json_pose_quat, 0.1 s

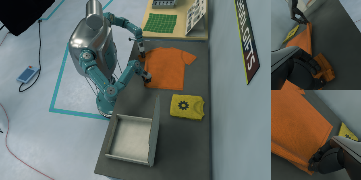R 464 -152 54, -18 0 -98, 98 0 -18, 0, tips 15 39 125, 22 51 126, 6 50 126. L 369 169 16, 1 -1 -100, -50 87 -2, 21, tips 15 -27 125, 21 -63 125, 5 -62 125. Base. Camera 724 -1012 1230, -23 53 -82, 97 21 -13
{"right": {"position": [0.464, -0.152, 0.054], "rotation": [0.065, -0.704, -0.705, 0.063], "gripper": 0.000, "thumb": [0.015, 0.039, 0.125], "index": [0.022, 0.051, 0.126], "middle": [0.006, 0.050, 0.126]}, "left": {"position": [0.369, 0.169, 0.016], "rotation": [0.004, -0.258, 0.966, -0.008], "gripper": 0.021, "thumb": [0.015, -0.027, 0.125], "index": [0.021, -0.063, 0.125], "middle": [0.005, -0.062, 0.125]}, "base": [0.000, 0.000, 0.000]}

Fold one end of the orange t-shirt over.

{"right": {"thumb": [0.019, 0.075, 0.108], "index": [0.018, 0.028, 0.114], "middle": [0.005, 0.037, 0.119]}, "left": {"position": [0.371, 0.166, 0.015], "gripper": 0.012, "thumb": [0.015, -0.032, 0.125], "index": [0.021, -0.058, 0.125], "middle": [0.005, -0.057, 0.125]}}
